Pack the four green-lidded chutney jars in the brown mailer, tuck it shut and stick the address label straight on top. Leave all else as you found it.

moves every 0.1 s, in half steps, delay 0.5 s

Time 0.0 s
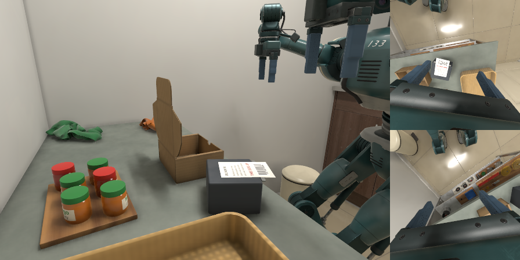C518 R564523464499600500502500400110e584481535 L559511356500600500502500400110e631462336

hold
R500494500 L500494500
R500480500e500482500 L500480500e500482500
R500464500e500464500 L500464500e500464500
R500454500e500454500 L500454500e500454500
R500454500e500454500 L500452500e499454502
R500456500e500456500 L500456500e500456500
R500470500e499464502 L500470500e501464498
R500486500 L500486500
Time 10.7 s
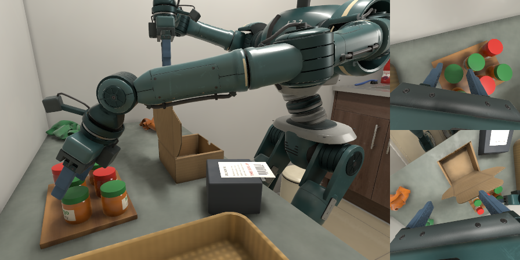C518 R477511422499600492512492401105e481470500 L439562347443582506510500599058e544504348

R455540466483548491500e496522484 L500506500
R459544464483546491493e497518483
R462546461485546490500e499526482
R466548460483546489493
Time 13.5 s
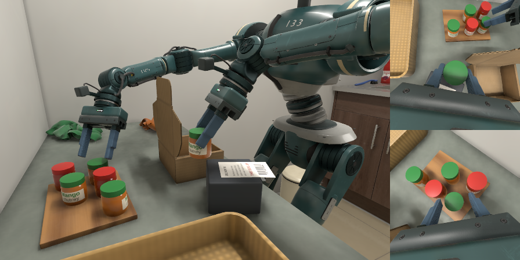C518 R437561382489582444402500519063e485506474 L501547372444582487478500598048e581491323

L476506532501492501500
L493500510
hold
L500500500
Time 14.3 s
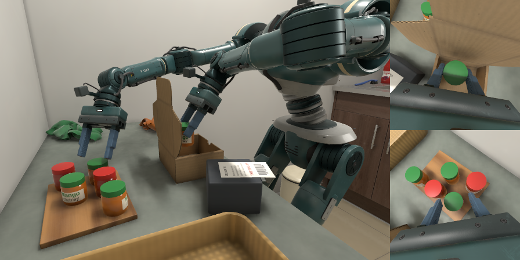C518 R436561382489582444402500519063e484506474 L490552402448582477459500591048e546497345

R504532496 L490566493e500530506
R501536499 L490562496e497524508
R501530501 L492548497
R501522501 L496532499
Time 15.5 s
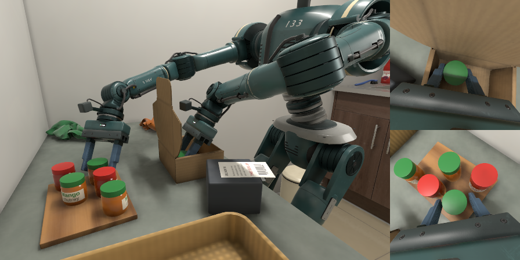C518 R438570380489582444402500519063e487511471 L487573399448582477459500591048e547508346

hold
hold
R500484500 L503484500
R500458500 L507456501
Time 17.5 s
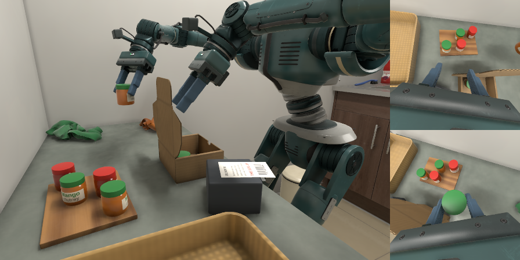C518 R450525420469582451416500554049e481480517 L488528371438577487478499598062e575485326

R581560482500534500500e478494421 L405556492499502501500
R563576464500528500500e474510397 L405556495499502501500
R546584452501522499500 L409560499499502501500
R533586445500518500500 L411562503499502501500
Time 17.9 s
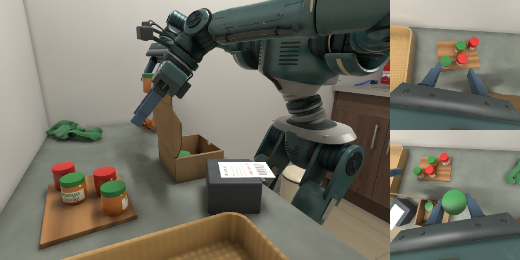C518 R464520432459582459430500571049e485474529 L470532363437577488481500598062e567488329

R517580446500512500500 L421562505
R503570452500508500500 L435558508
R496550467 L458544508
R497520486 L483522506
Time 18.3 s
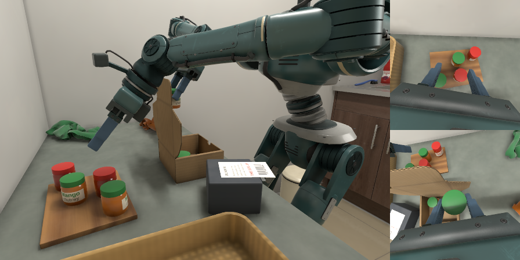C518 R482535429450582472451500587049e481474514 L446545361436576489483500599062e553494338

hold
hold
hold
R499500499500502500500
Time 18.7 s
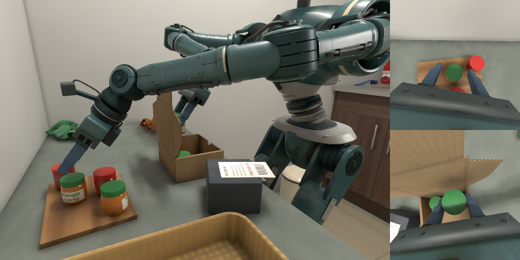C518 R485551418448582477459499591049e479483494 L431557361436576489484500599062e540502353

R499504499 L500502500500502500500
R501524496e502508487 L500518500
R503548494 L500534500
R497564494 L499540501
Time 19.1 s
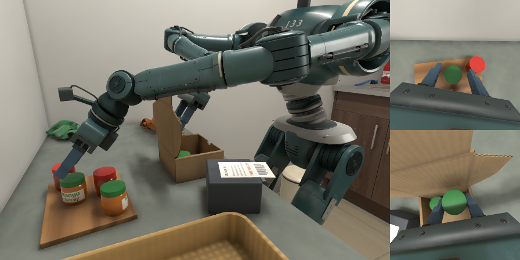C518 R485552417448582476459500591049e479485492 L430559361435576489484500599062e538504356

R492568494 L499534501
R490560496 L500528500
R492548497 L501522499
R496534499e503518492 L500518500
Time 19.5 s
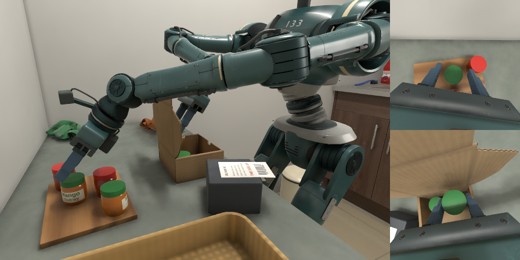C518 R484556416448582477460500591049e479486491 L430562361435576490484500599062e538505357

R500522500499500501510e503510492 L500512500500500500476
R501510501499500501506 L500506500
R500502500500500500500
hold
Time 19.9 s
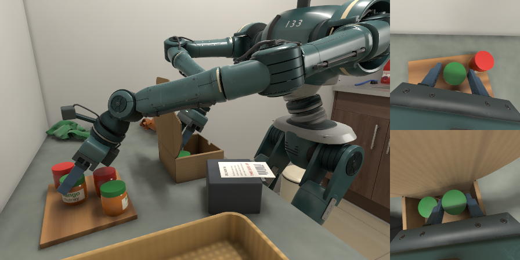C518 R483568415448582477460500591049e479495488 L429568361435576490485500599062e538509359

R500500500
hold
R501494501 L500496500
R503472503 L500472500
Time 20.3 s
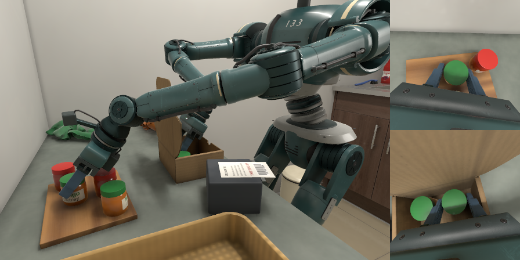C518 R483573415447582476460500591055e480498487 L430571361435576490485500599049e537510360

R507444504500500500497 L503440500
R511428506504494499500 L520416503501498501500
R513426510509486497496 L541410505500496500500
R508438523514472494500e498440538 L561412505500494500500
R503452537520460492495 L575418508500494500500
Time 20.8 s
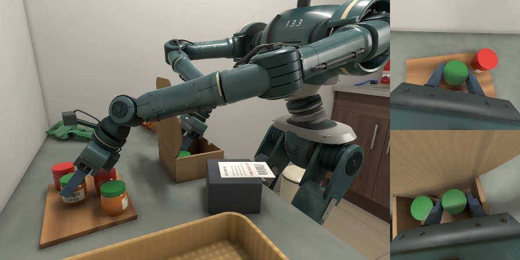C518 R483573415448582477460500591055e480497488 L430570361436576490485500599048e538510360

R498460547521456490500 L583424508500494500500
R497462551521454490495 L585430506500494500500
R495462555518452490500 L588432509501492499500
R492462558518452490495 L590434512501492499500e555456462
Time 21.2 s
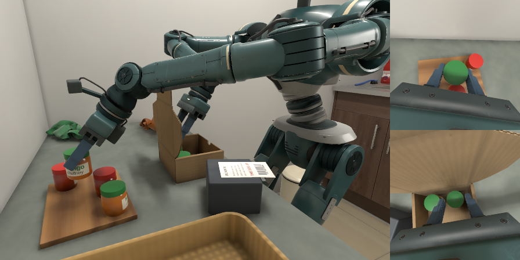C518 R485558417450584476453497588048e479489491 L436553362435575488483500598048e542502351

R491460559516450490500e522476585 L592438516500492500500
R491460559513450490495 L593446518500490500500
R491462559511450492500 L596452526500490500500
R491466562511450492500 L597464533500490497500
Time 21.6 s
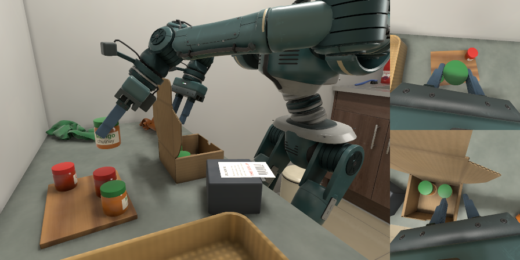C518 R485550426463589475429489569038e479478506 L451539364436575486479500598048e554492338

R490464564509448492500 L596480546500488497500
R490464564507448490500 L590500557500488500500
R488464562504448490500 L577526570500490500500e476496513
R488466559503448492500 L560548575501492499500e452504525
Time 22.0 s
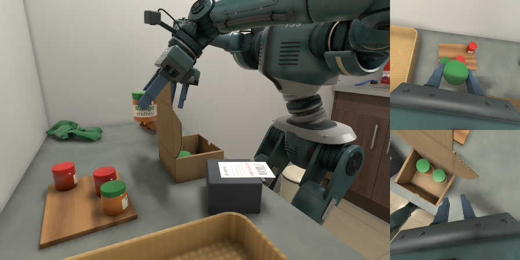C518 R483540440480595474406489533028e484473525 L474524367436575481472500596048e565484330

R487468561500448492500 L543564578501494499500e433516538
R488472556500454492500 L526574575500496500500
R493484535500472494500 L515582572500496500500
L505584565
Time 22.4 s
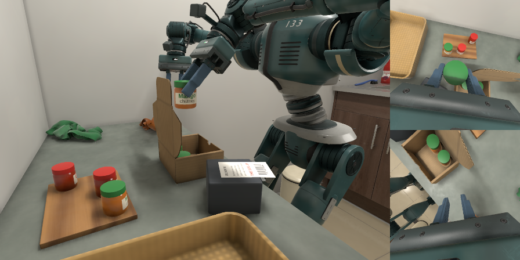C518 R481532454496597475400494495028e490475540 L494522378438575476464500593048e570481328

R500500500 L495576552
L491562540
L494536523
hold
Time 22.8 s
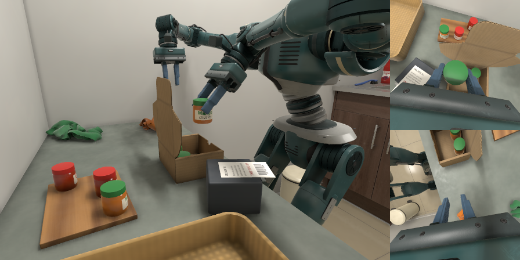C518 R479526466510597476408500461028e496478549 L502536395440575473460500592048e557484336

L500500500
hold
L497502500e499496501
L494526497e499510504
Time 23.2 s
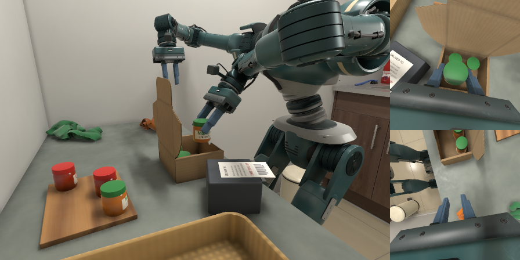C518 R478526466511597476408500460028e496478550 L501552405440575473459500591048e545495346

L492552497e499524504
L494566497e500536506
L496568499e500536506
L497560500
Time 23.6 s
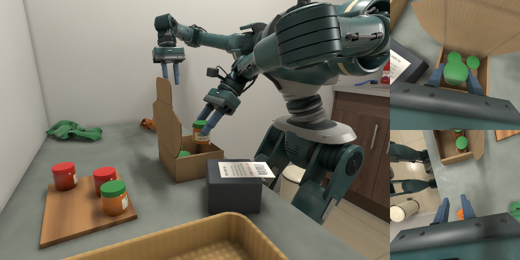C518 R479526466511597476408500460028e496478550 L501552405440575473459500591048e544497347

L497548500
L499534499
L500522500500500500510
L501508501500500500506
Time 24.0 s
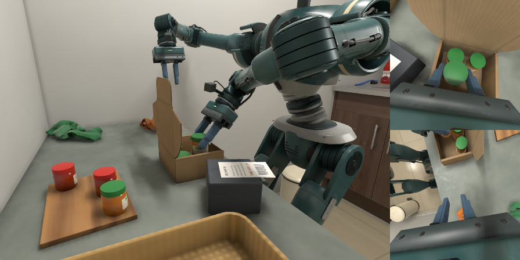C518 R478525466511597476408500460028e496478550 L500562405440575473459500591048e544501348

L501502501
hold
L501496499
L504472501
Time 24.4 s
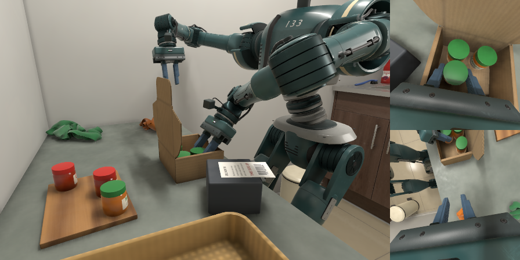C518 R479526466511597476408500460028e496478550 L499573404440575473459500591049e544507349

L507444501
L510420499500502497500e503448483
L511408489500506497503e513432473
L506410469501510496500
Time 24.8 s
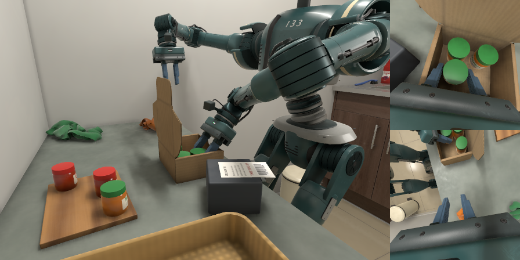C518 R479526466511597476408500460028e496478550 L499574405440575473459500591054e544508350

L499416448501512496500
L492422435501512496500
L485424428500512494500
L479430425500512494500
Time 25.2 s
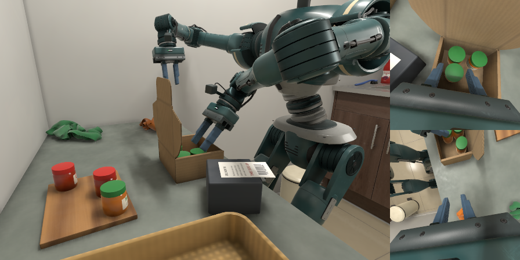C518 R478526466511597476408500460028e496478550 L501560404440576474460500592055e544502347

L472438423500512497504
L461450420500514497500e568480469
L451466419501514496500e551486481
L438488423501514496500e528498489
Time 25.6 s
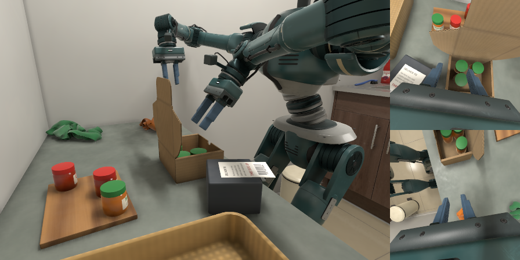C518 R479526466511597476408500460028e496478550 L500542393441578480469500595057e556488336

L428512430500514497500
L424536443500512497500
L423554453500510497503
L425566461500508500500
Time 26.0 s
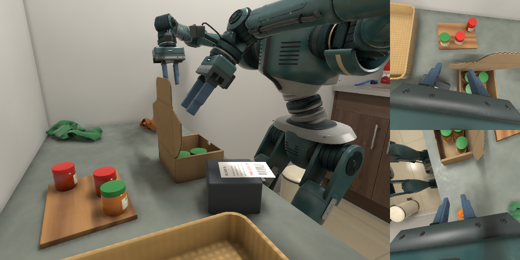C518 R479526466511597476408500460028e496478550 L493530376441580486478501598061e573482327

L430572468500506500500
L434576473499504499500e449532525
L438578477500504500500e452534528
L449574483
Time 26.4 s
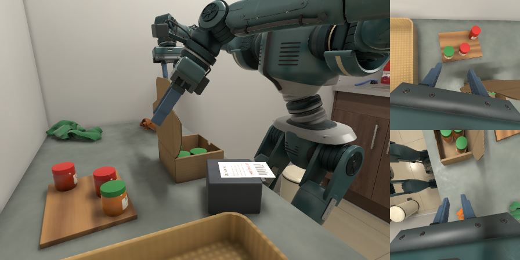C518 R479525466511597476408500460028e496478550 L478534362443582493488500599062e574484326

L462566487
L480540494
hold
L500502503
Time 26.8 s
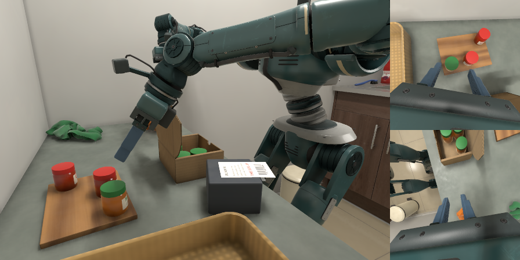C518 R478525466511597476408500460028e496478550 L463548355443582495492500600064e564491330

hold
L499506501
L500524503
L500540503
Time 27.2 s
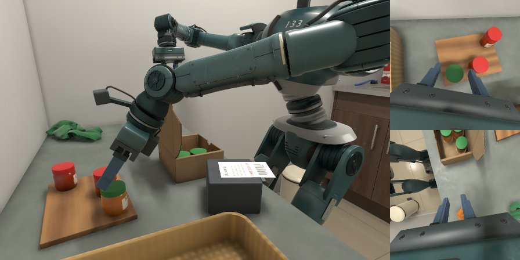C518 R478526466511597476408500460028e496478550 L456559352443582496493499600064e558497335

L499546501
L499540501
L501528501
L501518501
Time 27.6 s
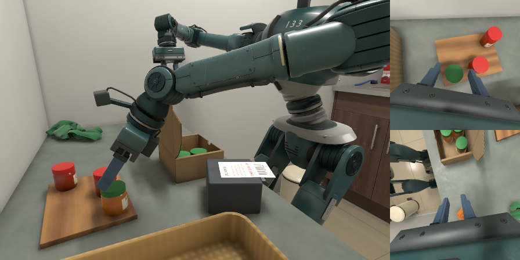C518 R479526466511597476408500460028e496478550 L456560352442582496493500600064e558498335

hold
hold
L500500500499502499473
hold
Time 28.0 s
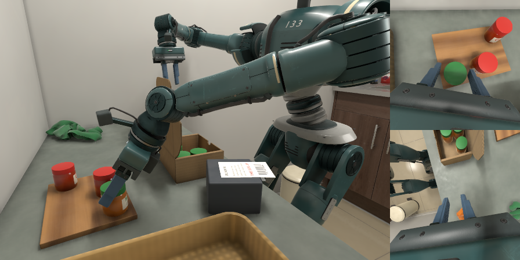C518 R478526466511597476408500460028e496478550 L455569352443582496492500600064e556502336

L500500500500500500500
hold
hold
hold
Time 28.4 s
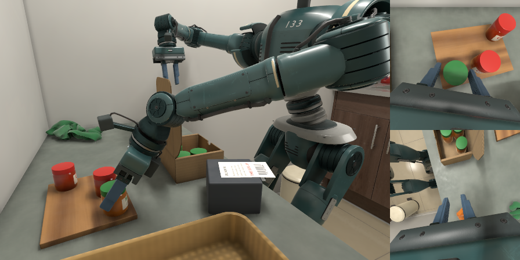C518 R479526466511597476408500460028e496478550 L456571353443582496493500600064e556503337

L500494500
L500472500
L503442500500498500500
L523422500500490500500e524454479
L548418503500482500500e538446471
L574432503500482500500
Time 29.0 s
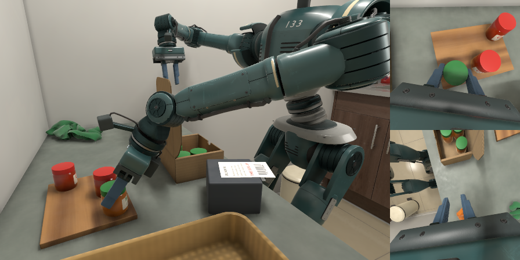C518 R479526466511597476408500460028e496478550 L456571353443582496493500600049e556503337

L593446504500484500500
L603462502500486500500
L606472505500488500500
L604484518501488499500
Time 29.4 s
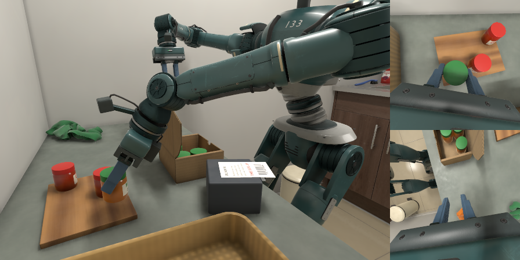C518 R478526466511597476408500460028e496478550 L458561353443582494490500599048e559498334

L602492532501488499500e557494484
L587502555500488500500e527496493
Re501496501 L570508577500488500500
L544512597500490497500
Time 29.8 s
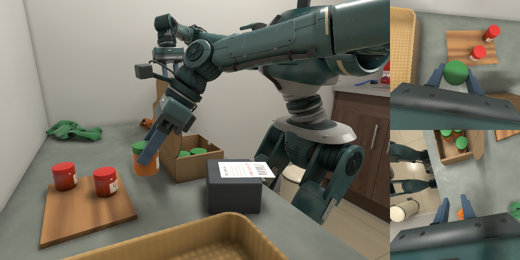C518 R479526466511597476408500460028e496478550 L476548353444582487478500597048e573491326

L522512605501492499500
L505514610500494500500
L495512609500494500500
L486510609
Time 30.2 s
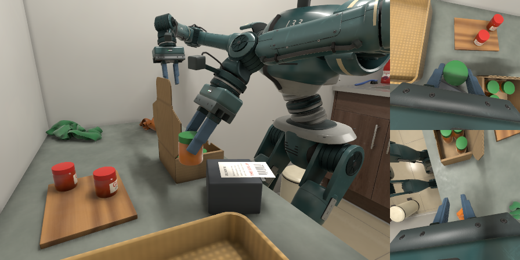C518 R479526466511597476408500460028e496478550 L498546360445581482469500595048e585490322

L481508609500496500500e395512581
L475508609e404514588
L472508603500498500500e419512591
L471510587501498501500
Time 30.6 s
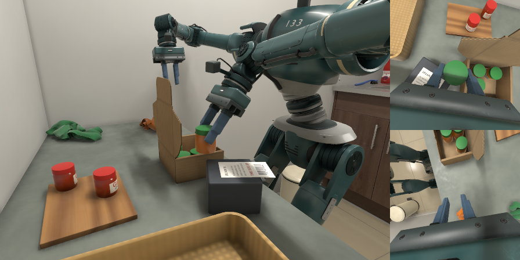C518 R479526466511597476408500460028e496478550 L504549382447582479463500593048e568491328

L473510569
L483504539
hold
hold
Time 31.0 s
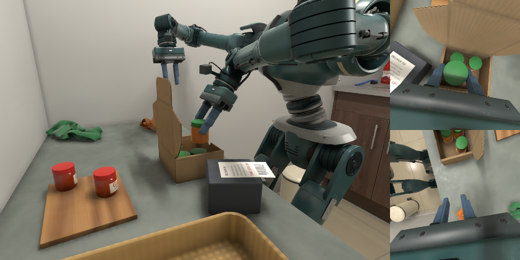C518 R479526466511597477408500460028e496478550 L501551402448582477460500592048e545495346

hold
L496526499
L494554500
L496568499
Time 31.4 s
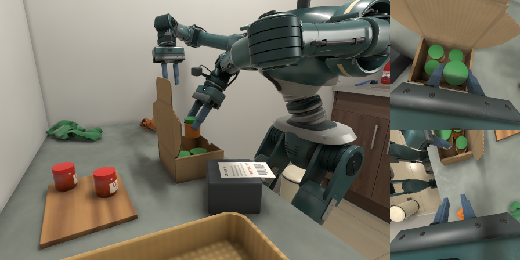C518 R478526466511597476408500460028e496478550 L494553420448582476459500591048e535497360

L496568499500500500500
L496558499
L499548499
L500536500e500510506
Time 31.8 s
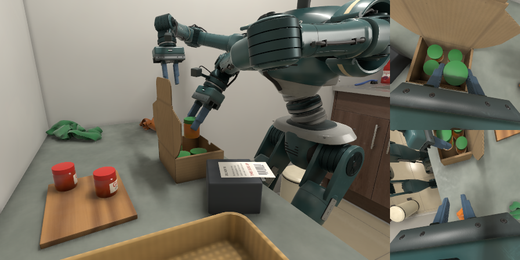C518 R479526466511597476408500460028e496478550 L494555420447582477459500591048e535499360

L500522500500500500510e499504507
L500510500500500500506e500504503
hold
hold
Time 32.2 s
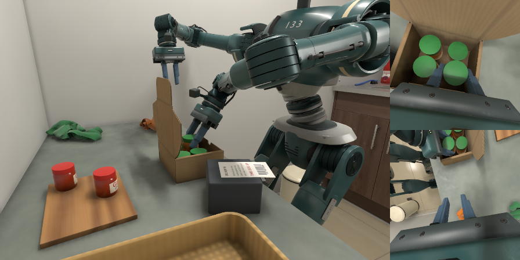C518 R479526466511597476408500460028e496478550 L493569420448582476459500591048e536507361

R499500496 L501494501
R486502474 L504470501
R474504450 L508444503
R462506430 L511426500499506496500
